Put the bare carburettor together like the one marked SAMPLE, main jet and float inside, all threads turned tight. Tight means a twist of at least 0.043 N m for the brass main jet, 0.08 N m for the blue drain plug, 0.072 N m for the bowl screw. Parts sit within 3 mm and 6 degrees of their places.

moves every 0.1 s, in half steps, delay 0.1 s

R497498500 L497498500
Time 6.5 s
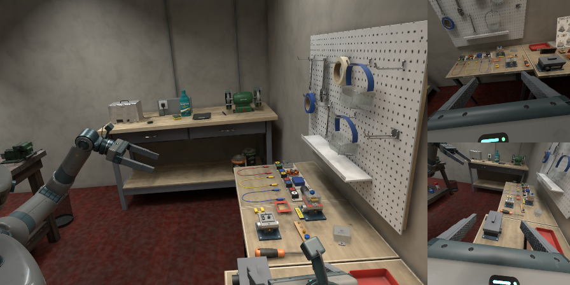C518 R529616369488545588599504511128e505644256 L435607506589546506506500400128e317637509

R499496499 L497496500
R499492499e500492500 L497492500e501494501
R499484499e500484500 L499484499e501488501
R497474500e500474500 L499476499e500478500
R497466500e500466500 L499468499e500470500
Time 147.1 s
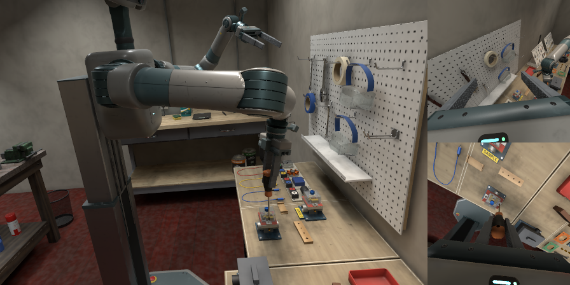C518 R540624476484598490553499416032e526529406 L568507587563546438430500429128e478538663

R499506499500446500500
R499508499500480500500
R497506497500518500500
R497504497500552500500
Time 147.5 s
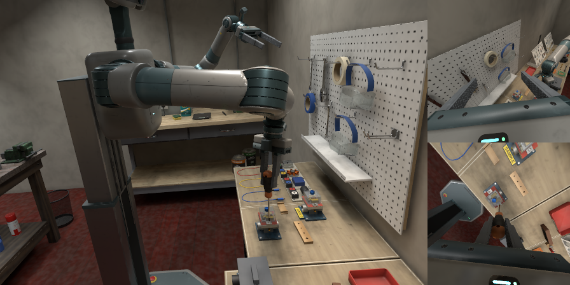C518 R540625476486598487570500428032e527530408 L568507587563546438430500429128e478538663

R498504496500590500500e489508476
R498502496500620500500
R498502496499638499500
R498502496499644499500
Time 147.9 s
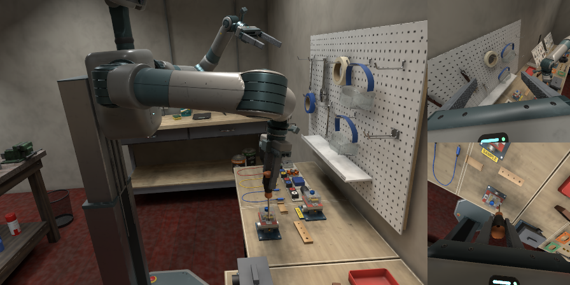C518 R541625476481598497517500401032e524531402 L568507587563546438430500429128e478538663

R498502496499644499500e471512449
R498502496499642499500
R497502497499640499500
R497502497500636500500e468510452
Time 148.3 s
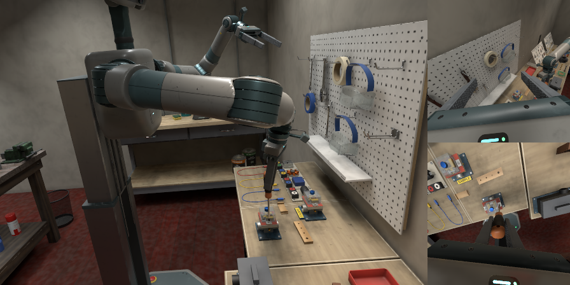C518 R540625475485598511439500421032e519533393 L568507587563546438430500429128e477537664

R497502497500632500500
R497502497500628500500
R497502497500626500500
R497502497500622500500e485514484
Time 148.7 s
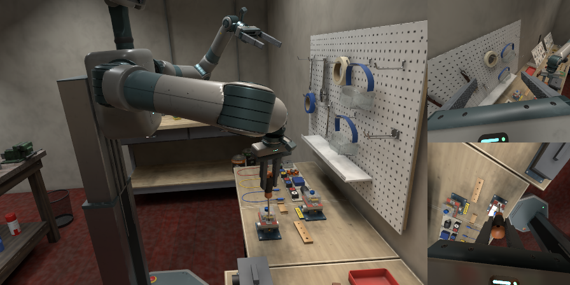C518 R540625475495598518403500475032e515534387 L568507587563546438430500429128e478538663

R497502497500622500500
R499502499500620500500
R499502499500620500500
R499502499501622501500
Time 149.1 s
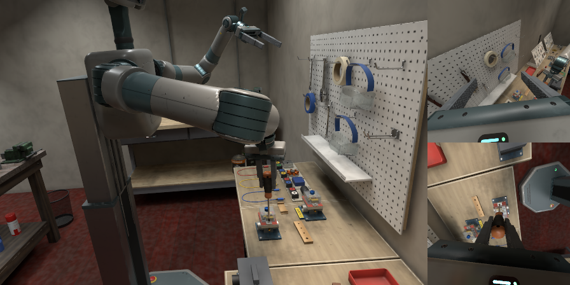C518 R540625475509598516414500551032e512538385 L568507587563546438430500429128e478538663

R497502500500624500500e511534524
R497502500500626500500
R497502500500628500500
R499502499501632499500e519540542
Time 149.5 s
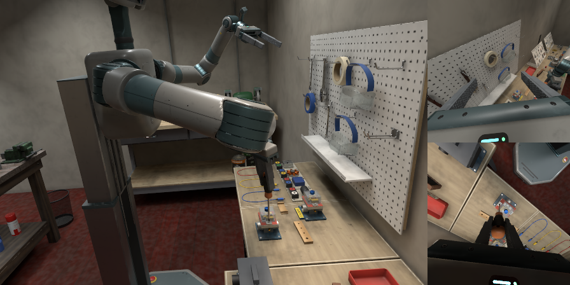C518 R540625475517598505469500595032e514544389 L568507587563546438430500429128e478538663

R499502499501636499500
R499502499501640499500
R499502499501644499500e518544552
R499502499501636499500
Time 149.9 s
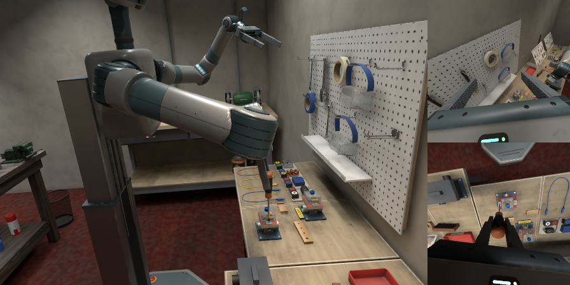C518 R540625476517598493537501593032e517549395 L568507587563546438430500429128e478537663

R499502499501614499500
R499502499500584497500
R499502499500550497500
hold
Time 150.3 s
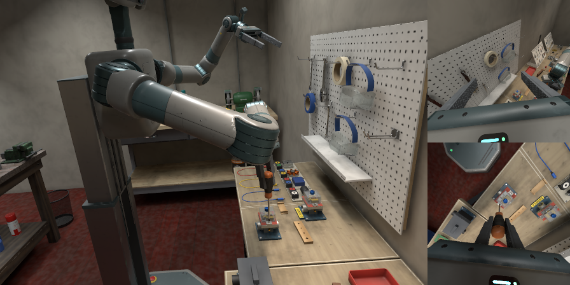C518 R540625476509598484586501551032e519556403 L568507587563546438430500429128e478537663

hold
hold
R499496499
R499492499500496500500
R499490499500476500500
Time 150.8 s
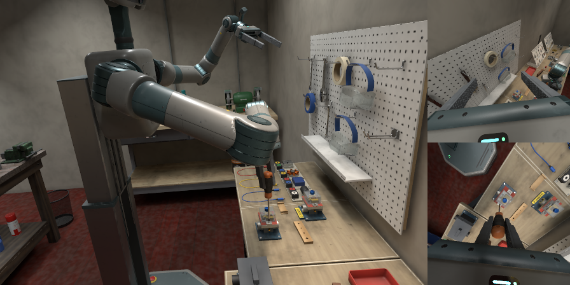C518 R540625476509598483588500548032e519556403 L568507587563546438430500429128e478537663

R499488499500450500500e502476489
R497492497500414500500e497466473
R496494496500386500500e491462462
R497496494500366500500
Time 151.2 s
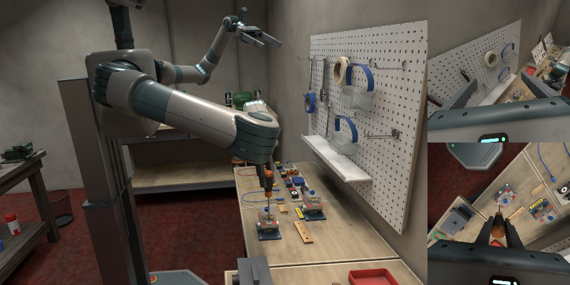C518 R540624476514598487568500573032e519551399 L568507587563546438430500429128e478537664

R496498496500360500500e480458447
R498498496500360500500
R498498496500362500500e481446450
R500498497500366500500
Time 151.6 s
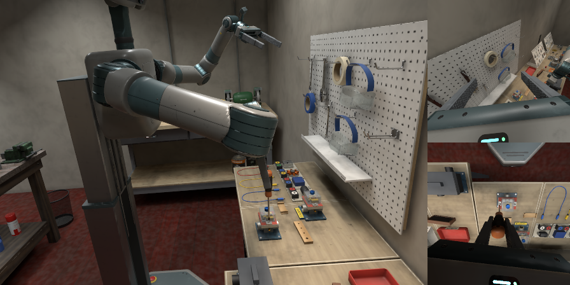C518 R540624475519598499504501600032e516546393 L568507587563546438430500429128e478537663

R500498497500370500500e486450465
R499498499500374500500
R500496497500378500500
R500496497501380499500e498468493
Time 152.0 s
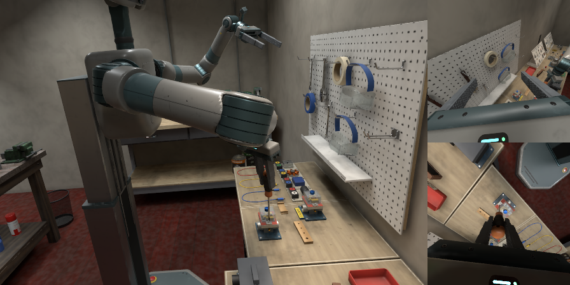C518 R540624475514598512433500575032e513538386 L568507587563546438430500429128e478537664

R500498497501382499500
R499498499501380499500
R499498499500380500500
R500498500500380500500
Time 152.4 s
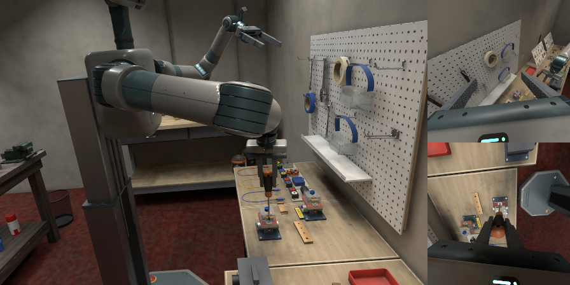C518 R540624475503598519401500515032e513533385 L568507587563546438430500429128e478537664

R500498500500380500500e526490534
R499498499501376499500
R499496499501372499500e530490544
R497496500501366499500
